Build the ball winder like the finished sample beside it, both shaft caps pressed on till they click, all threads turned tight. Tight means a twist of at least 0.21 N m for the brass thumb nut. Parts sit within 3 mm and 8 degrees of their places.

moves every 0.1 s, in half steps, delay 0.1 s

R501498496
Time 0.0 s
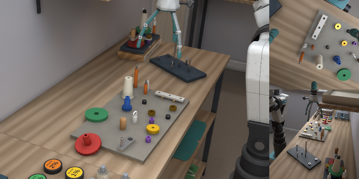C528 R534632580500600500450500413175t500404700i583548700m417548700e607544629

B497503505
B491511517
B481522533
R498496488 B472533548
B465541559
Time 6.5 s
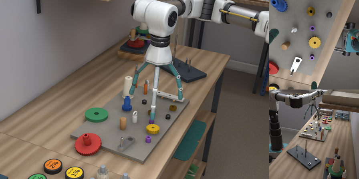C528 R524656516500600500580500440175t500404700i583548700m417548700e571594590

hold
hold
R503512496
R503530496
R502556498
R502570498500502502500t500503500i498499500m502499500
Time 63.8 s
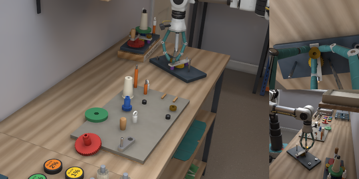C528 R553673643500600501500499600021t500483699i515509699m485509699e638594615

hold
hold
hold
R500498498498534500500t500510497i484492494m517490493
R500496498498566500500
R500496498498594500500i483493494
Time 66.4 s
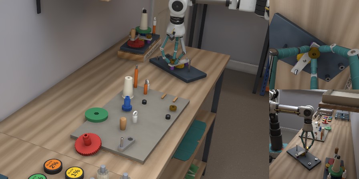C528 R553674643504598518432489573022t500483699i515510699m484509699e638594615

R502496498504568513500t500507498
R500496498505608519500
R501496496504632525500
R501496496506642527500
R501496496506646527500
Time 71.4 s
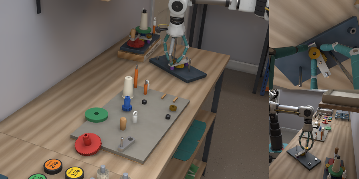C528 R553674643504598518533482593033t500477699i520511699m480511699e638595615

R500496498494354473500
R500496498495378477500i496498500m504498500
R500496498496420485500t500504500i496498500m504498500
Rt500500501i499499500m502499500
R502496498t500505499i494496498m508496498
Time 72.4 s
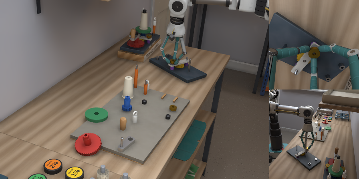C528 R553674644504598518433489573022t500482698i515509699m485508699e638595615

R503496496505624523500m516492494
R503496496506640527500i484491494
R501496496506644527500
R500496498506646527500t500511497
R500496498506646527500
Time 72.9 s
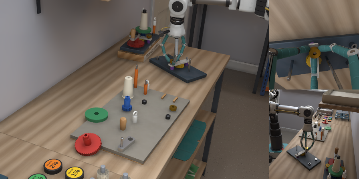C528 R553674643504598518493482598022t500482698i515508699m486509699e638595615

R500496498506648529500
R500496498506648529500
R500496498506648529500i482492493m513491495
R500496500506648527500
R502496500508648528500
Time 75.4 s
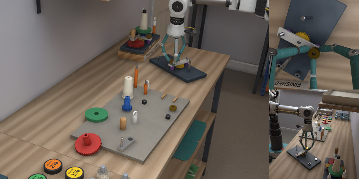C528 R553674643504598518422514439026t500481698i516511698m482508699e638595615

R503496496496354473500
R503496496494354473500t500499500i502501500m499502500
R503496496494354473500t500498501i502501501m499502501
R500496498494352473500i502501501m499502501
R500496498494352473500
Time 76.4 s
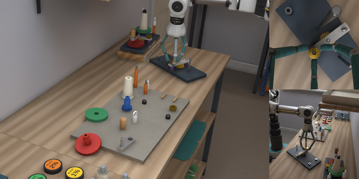C528 R553674643504598519591504459034t500477699i520512699m480512700e638595615

R502496498494352473500
R502496498494352473500
R500496498496354473500
R500498498496354473500
R500498498496354473500
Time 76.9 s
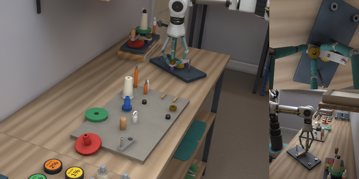C528 R553674643504598518582486556034t500477699i520512699m480512700e638595615

R503496496494352473500
R503496496494352473500
R502496498494352473500t500503500i498499500m502498500
R500496498494354473500t500505500i496498500m504497500
R500496498496360473500t500505500m504497500
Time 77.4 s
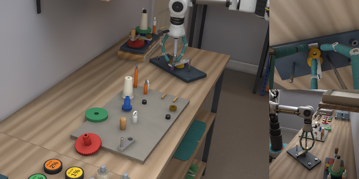C528 R553674643504598518492482598033t500477699i520511699m480511700e638595615

R500496498497398481500t500505500i496498500m504498500
Rt500501500i496498500m501500500
R502496498499476496500t500505498i494496498m507497498
Rt500510496i489492495m513493495
hold
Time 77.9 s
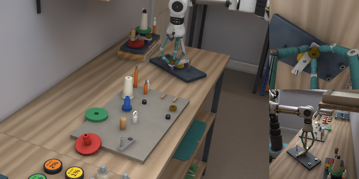C528 R553674643504598518433489574024t500482700i516510700m484509700e638595615

hold
R503496496
R503496496501524504500
R500496498504568513500i490492496m511493496
R500496498505608521500
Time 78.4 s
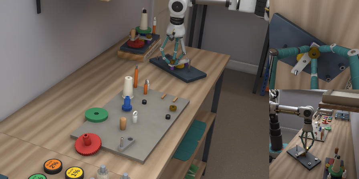C528 R553674643504598518434489575022t500483699i515510699m485509699e638595615

R500496498506632525500i488492496m510491496
R500496498506642527500t500510497i488493496m510490496
R500496498506646527500t500511497i487493496
R501496496506648527500t500512497i487493495m511490495
R501496496506648529500t500513496i485491494m513489494
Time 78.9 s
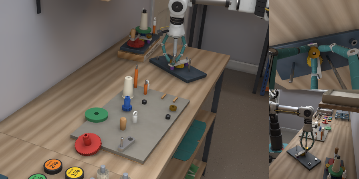C528 R553674644504598518514481597022t500482699i515509699m486509699e638595615

R500498498506648529500t500514496m513488494
R500496498506646529500
R500496498506646527500m512488495
R500496498506646527500
R500496498508648528500
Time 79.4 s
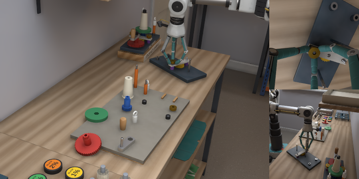C528 R553674643504598518592489538021t500482699i515509699m486509698e638595615

R500496498508648528500i485489493
R500496498508648528500
R500498500508648529500m511487495
R500498500508648529500
R500498500508648528500
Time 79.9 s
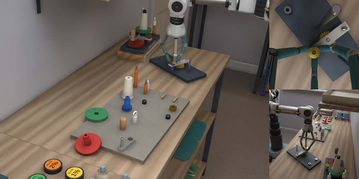C528 R553674643504598518581507441021t500482699i515508699m487509698e638596615

R500498500506646527500i485490494m510486496
R500498500506646527500
R502496500506648527500
R502496500508648528500
R502498502508648528500
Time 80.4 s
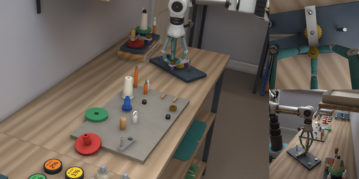C528 R553674643504598518491518402021t500482699i515508698m486508698e638596615

R502498500508648528500
R502498500506648527500i487491495
R502498500506648527500
R502498500505598519500t500507498i494495498m506493498
R504498501502512502500t500500501i500500501m501500500
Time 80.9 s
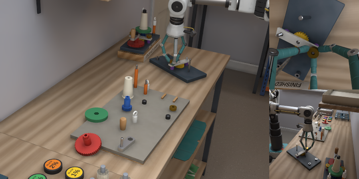C528 R552674643504598518410511458021t500482699i514508698m485507699e638596615

R504498501500432488500t500499500i501500500m500501499
R504498501497382477500t500498500i501500500m499501499
R502498498496362473500t500498499i502499499m498501499
R502498498496356473500t500497500i501500500m498502500
R501496496494354473500i502500500m498501500
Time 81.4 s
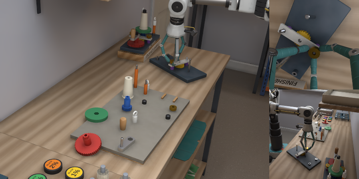C528 R553674644504598518428516432027t500479700i517510698m483509699e638596615

R503496496494352473500
R503496496494352473500
R501496496496352473500m498501500
R500496498496354473500i501501501m498502501
R500496498496354473500
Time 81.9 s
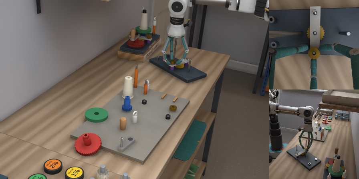C528 R553674644504598518522517404031t500477700i519510698m481510699e638596615

R502496498494354473500i501501501
R503498496494352473500
R503498496494352473500
R503498496494352473500
R500496498496354473500
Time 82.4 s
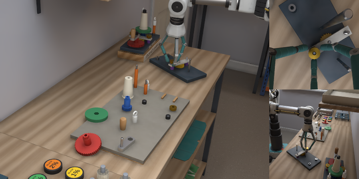C528 R553674644504598518595502469034t500477700i520511700m479512700e638596615

R500496498496354473500
R500496498496354473500
R503496496494352473500
R503496496494352473500
R502496498494352473500
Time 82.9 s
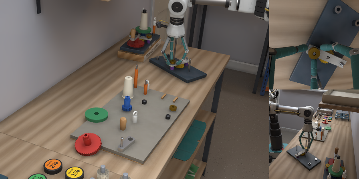C528 R552674644504598519576485564034t500477700i520511700m479512700e638596615

R502496498494354473500
R502496498494354473500
R500498498494354473500t500506500i496498500m505497500
R500498498496352473500
R500498498497376477500t500506500i496498500m505497500
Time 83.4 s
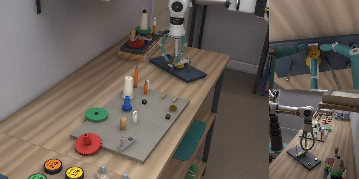C528 R553674644504598518493482598033t500477700i520511700m479512700e638596615

R502496498498420486500t500502499i499500499m502499499
Rt500507497i493496497m508496497
Rt500513495i487493495m514493494
Rt500516495i484491494m517491493
hold
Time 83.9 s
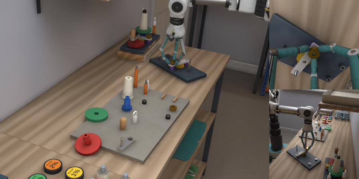C528 R553675643504598518433489574022t500482699i515509698m485509699e638596615

R502494498502508502500m516490494
R502494498503544509500t500514496
R502496498504588517500
R502496498505622523500
R502496498506640525500
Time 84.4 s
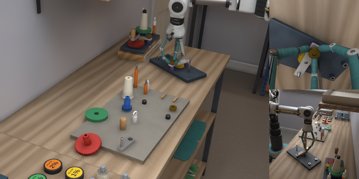C528 R553675643504598518448486584021t500483699i515507698m486509699e638595615

R502496498506646527500i483494495m515488494
R502496498506646527500
R502496498506646529500
R496496501506642527500i479494492m509488495
R498498500499468494500i480488492m511494495
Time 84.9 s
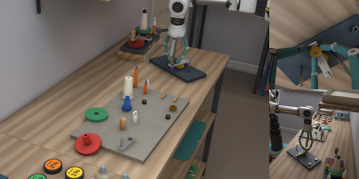C528 R554675643505598518543482589021t500482699i519512701m490505697e638595615

hold
hold
Rt500508497i487481493m508503498
Rt500510497i488480493m509500498
Rt500506499i492490497m505500499
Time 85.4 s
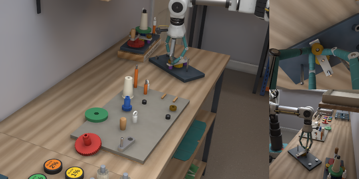C528 R554675644505598518535482592012t500488698i510517699m495497694e638596615

Rt500501500i499498500m501500500
R499492494t500499500i501500500m499501500
Rt500498500i503499500m498501500
R501492494t500497500i503499500m498502500
R501492494t500497500i504499500m498502500
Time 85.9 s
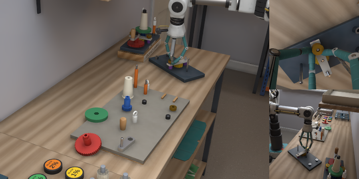C528 R554675643505598518530482594015t500487698i510520699m494497695e638596615

Rt500491501i509499500m490508502
R501492496t500487501i515500499m485512503
Rt500489501i515499499m486512503
Rt500494501i512496500m491508503
R502492498t500497501i502495501m495505502
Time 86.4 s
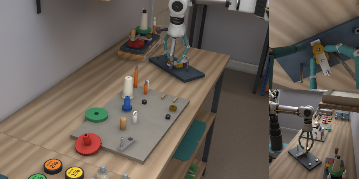C528 R553674643505598518529482594041t500473699i525520699m480510697e638596615

R502486498i498495501
R502478498i496497500
R502472498
R502470498
R502468498
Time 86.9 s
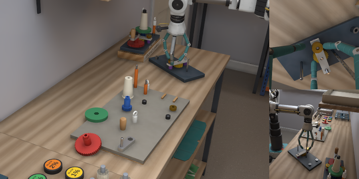C528 R553672643505598518529482594046t500471700i526515700m475514699e638595615

R500472498
hold
hold
hold
hold
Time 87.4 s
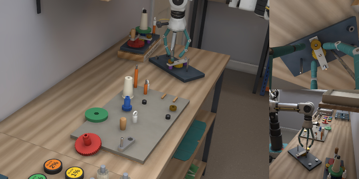C528 R553667643505598518529482594046t500471700i526515699m475514699e638595615

R503496496
Rt500503500i499499500m501500500
R500500500496500501500t500503499i497499499m503499499
R495504505491498503500t500507498i492496498m508495498
R492508511483496506500t500501500i498499500m501499500
R490512515477492507500t500504500i497498500m503498500
R492516513475492506500t500497501i502501501m497502501
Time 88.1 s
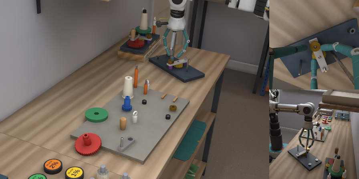C528 R553668644504599514529486595034t500476699i520512698m480511698e638596615

R495518509479494507500t500501500i500500501m500500501
R497520504485496504500t500504500i497498501m503499501
R502522500t500505500m503498500
R503518496t500504500i496497500m504497500
Rt500504500i495497500m504497500
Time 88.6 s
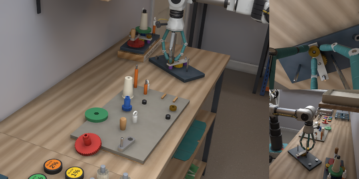C528 R551673645500600500525500597029t500480699i518510700m481511699e636599614

R503502496m504498500
Rt500503499i495497498m504498498
Rt500507498i490494496m509495497
Rt500507497i489494495m509495496
Ri489495496
R502498498500502500500t500507498i489495496m509495497
R502496498500530500500i489494496
R502496498500568500500
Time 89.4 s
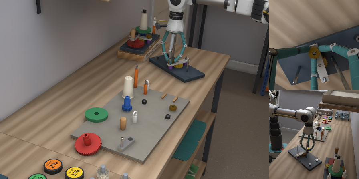C528 R551674645500600500525500597022t500483698i516508699m485509699e636599614

R502496498500600500500i488495496m509494497
R502496498502612500500i490496497m507495497
R501496496510566500500t500503499i496498499m503498499
R501496492523500495500t500499500i501500500m500501500
R500496490532442487500i501501500m499501500
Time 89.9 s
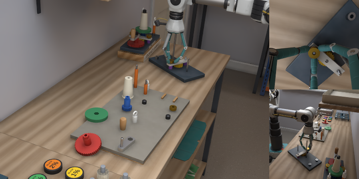C528 R551674645500600500569500572022t500483699i516508699m485509699e636599614

R500498488535412481500t500499500i499501500
R500498488526398478500t500504499i493498498m505497499
R501498492514394476500t500506499i492496498m508496498
R501496496503418480500t500506499i492495498m508496498
R500496498500450488500t500507498i491492497m510497497
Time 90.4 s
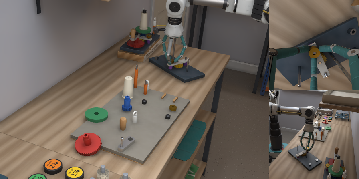C528 R551674645505598521526478594023t500481699i515510699m484508699e636599614

Rt500508498i489491496m512496496
Ri490491496m513496496
hold
hold
R502496498502546510500
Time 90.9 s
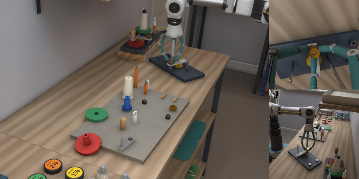C528 R551674645506597522504478597022t500482699i515509699m484508699e635599614

R502496498505590521500
R502496498508626529500
R500496498509640532500t500510497i487492495m512495496
R500498498509646534500t500511496i484491494m514494495
R500498498509648534500t500513496i482490493m515493494
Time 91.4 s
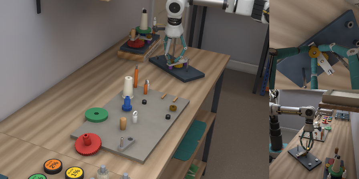C528 R551674645506597522558479579022t500482699i516507699m486509699e636599614

R500496500509648534500t500512496
R500496500509648534500
R502496500509648534500i482491493m513492496
R502496500509648534500
R502496500509648534500
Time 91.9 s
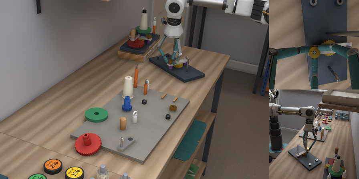C528 R551674645506597522599496490021t500482698i517507699m487509698e635600614

R502496500509648534500i480492492
R504498501509648534500
R504498501509648532500
R504498499509646532500
R504498499509646532500i482492493m514491495
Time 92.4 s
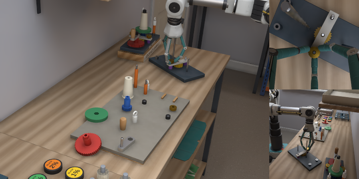C528 R551674645505598521543517411021t500482698i516507699m486509698e636600614

R504498499509648534500
R502498498509648534500
R502498498509648534500
R502498498509648532500
R502498498509648532500
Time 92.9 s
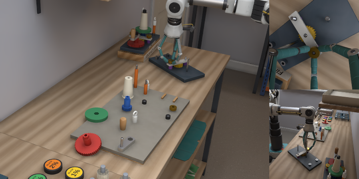C528 R551674645505598522444521420021t500482698i515508698m485509699e636600614

R502498498508632529500t500509498i487494497m512493496
R502498498504558513500t500503499i496498499m504498499
R502498498499470494500t500499500i501500500m500501500
R502498498495402479500t500498500i501500500m499501500
R502498498494368471500t500498500i501500500m499501499
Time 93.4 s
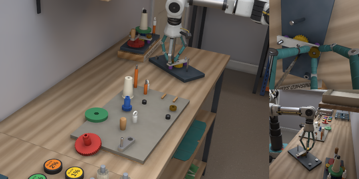C528 R551674645506597522405512470024t500482698i516509698m484509699e635601614

R503496496495358469500t500498500i501500500m499501499
R502496498493354467500i501499500
R500496498493354467500
R500496498493352467500
R503498496493352467500
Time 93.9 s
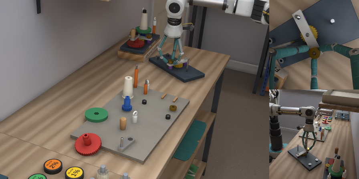C528 R551674645506597522472523407028t500479699i518510698m482510699e636600614

R503496496493352467500m499501500
R503496496491354466500t500498501i501501501m498501501
R500496498491354466500
R500496498491354468500
R502498498493352469500t500499500i501501500
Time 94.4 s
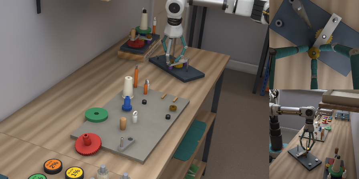C528 R551674645506597522569512428032t500478699i519511699m480511699e635600614

R503498496493352469500
R503498496493352467500
R500496498493352467500
R500496498493354467500
R502496498493354467500
